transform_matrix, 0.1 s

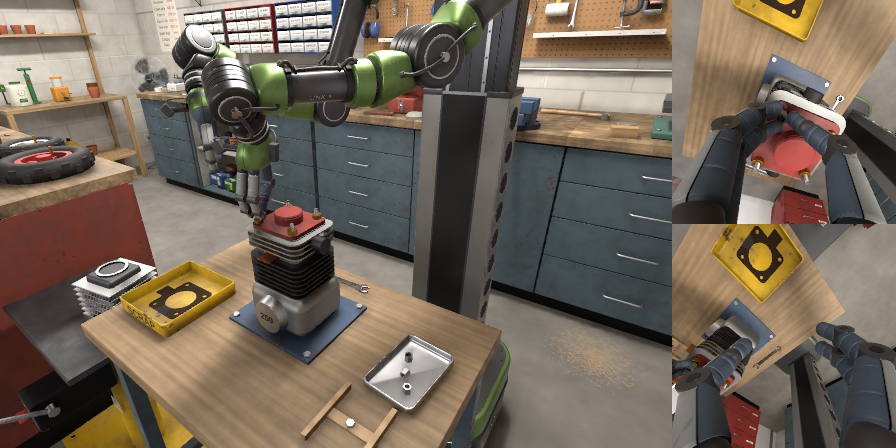R 535 -335 310, 0 0 -100, -59 -81 0, 70, tips 0 -45 145, 12 43 147, -12 43 146. L 583 -143 257, 3 -10 -99, -95 -32 0, 3, tips 0 11 146, 12 -10 147, -12 -8 147. Base. Camera 1027 395 549, -70 -56 -44, -61 79 -4
right matrix: 0.806 -0.592 0.002 0.535 -0.592 -0.806 0.000 -0.335 0.001 -0.001 -1.000 0.310; gripper: 0.070; thumb: 0.000 -0.045 0.145; index: 0.012 0.043 0.147; middle: -0.012 0.043 0.146
left matrix: 0.314 -0.949 0.030 0.583 -0.944 -0.316 -0.095 -0.143 0.100 0.002 -0.995 0.257; gripper: 0.003; thumb: 0.000 0.011 0.146; index: 0.012 -0.010 0.147; middle: -0.012 -0.008 0.147
base: 0.000 0.000 0.000

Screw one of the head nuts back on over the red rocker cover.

right matrix: 0.806 -0.592 0.002 0.535 -0.592 -0.806 0.001 -0.335 0.001 -0.002 -1.000 0.310
left matrix: 0.639 -0.767 0.057 0.584 -0.765 -0.641 -0.065 -0.145 0.086 -0.002 -0.996 0.256; gripper: 0.012; thumb: 0.000 0.016 0.145; index: 0.012 -0.016 0.146; middle: -0.012 -0.015 0.146
